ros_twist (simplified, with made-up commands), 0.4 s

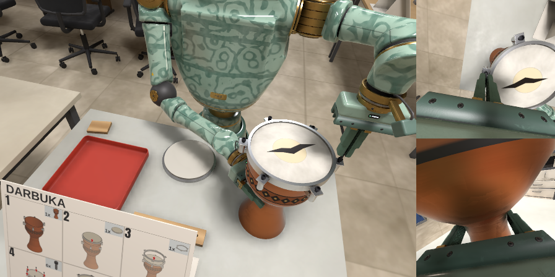R 482 224 129, 63 77 -11, 77 -64 -1, 82. L 475 328 341, 6 0 -100, 1 -100 0, 4. Base. Camera 894 113 732, -68 -13 -72, -24 97 5

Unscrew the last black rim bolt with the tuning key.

right_twist: {linear: {x: 0.000, y: 0.000, z: 0.000}, angular: {x: 0.00, y: 0.00, z: 0.00}}
right_gripper: {position: 0.072}
left_twist: {linear: {x: 0.008, y: -0.004, z: 0.001}, angular: {x: -0.05, y: 0.13, z: 2.18}}
left_gripper: {position: 0.000}
cmd_vel: {linear: {x: 0.000, y: 0.000}, angular: {z: 0.000}}
